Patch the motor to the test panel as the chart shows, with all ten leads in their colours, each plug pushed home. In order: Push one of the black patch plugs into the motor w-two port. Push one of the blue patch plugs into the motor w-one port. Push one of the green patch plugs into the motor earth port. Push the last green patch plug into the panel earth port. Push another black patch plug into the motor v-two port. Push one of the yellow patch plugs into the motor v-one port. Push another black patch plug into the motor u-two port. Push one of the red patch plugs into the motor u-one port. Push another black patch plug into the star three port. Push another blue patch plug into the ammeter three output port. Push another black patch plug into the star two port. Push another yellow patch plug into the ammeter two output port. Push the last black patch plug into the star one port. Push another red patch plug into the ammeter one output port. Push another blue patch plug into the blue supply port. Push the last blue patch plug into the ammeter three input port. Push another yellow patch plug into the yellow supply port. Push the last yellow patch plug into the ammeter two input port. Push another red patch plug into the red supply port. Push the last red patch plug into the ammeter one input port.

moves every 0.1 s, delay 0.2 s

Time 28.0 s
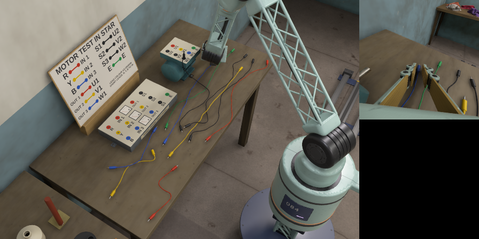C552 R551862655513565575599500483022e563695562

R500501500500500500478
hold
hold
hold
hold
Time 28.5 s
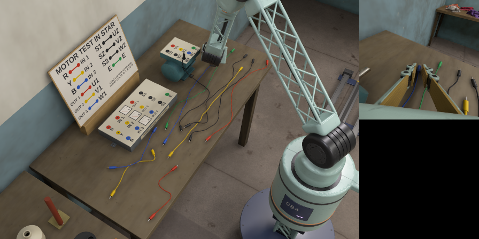C552 R552862655513564576599500483011e563696563

hold
hold
hold
R500495499
R499487499
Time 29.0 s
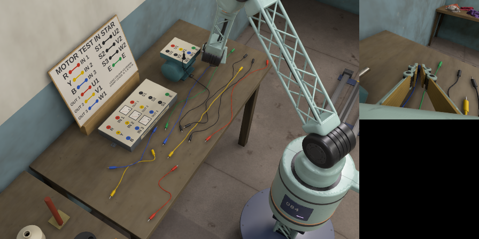C552 R552862655513564576599500483010e563696563

R496474496500502500500
R492464492499505499500
R486457488499508499500
R482456486499511500500
R482460485497512500500
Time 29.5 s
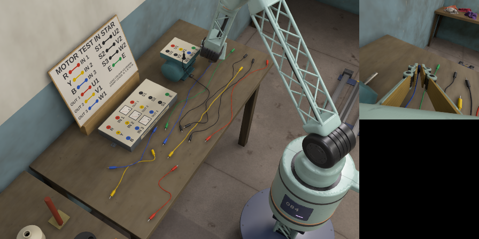C552 R549850652516565575598500479010e566685552

R483464487495512501500
R485467489492511502500
R487470490489510504500
R489474493488508506500
R489475494487508507500
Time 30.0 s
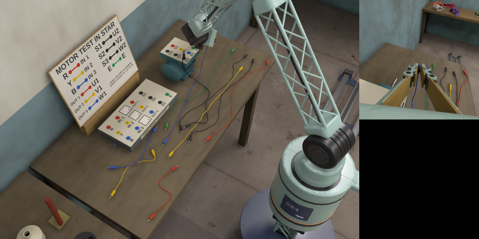C552 R540829645528572564592499460010e568675539

R489475494486508508500
R489477492485508509500
R489479492484507510500
R488478491484507510500
R486479489482508512500
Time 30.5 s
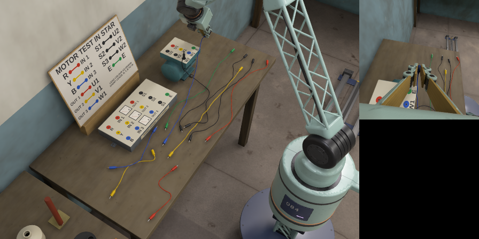C552 R534816641525588540584500447010e576670537

R484481486480510515500
R483482484479511517500
R482483480477510519500
R480485478476509522500
R482490479475508525500
